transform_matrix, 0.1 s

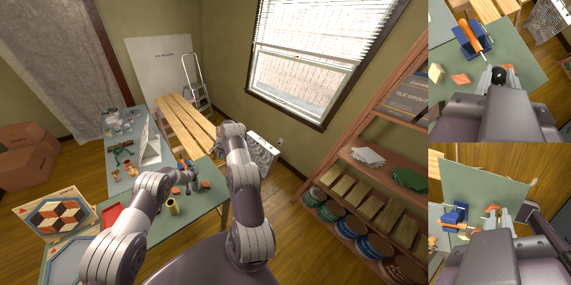R 539 -401 1089, 1 0 -100, -88 -47 0, 13. L 545 -198 1042, 51 -41 -76, -62 -78 0, 34. Base. Camera 17 -46 1809, 64 -37 -68, -50 -86 0
right matrix: 0.466 -0.885 0.005 0.539 -0.885 -0.466 -0.001 -0.401 0.003 -0.004 -1.000 1.089; gripper: 0.013
left matrix: 0.596 -0.622 0.508 0.545 -0.472 -0.783 -0.405 -0.198 0.650 0.001 -0.760 1.042; gripper: 0.034
base: 0.000 0.000 0.000

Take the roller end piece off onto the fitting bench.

right matrix: 0.466 -0.885 0.005 0.538 -0.885 -0.466 -0.001 -0.401 0.003 -0.004 -1.000 1.089; gripper: 0.000
left matrix: 0.594 -0.621 0.511 0.548 -0.470 -0.783 -0.407 -0.200 0.653 0.002 -0.757 1.038
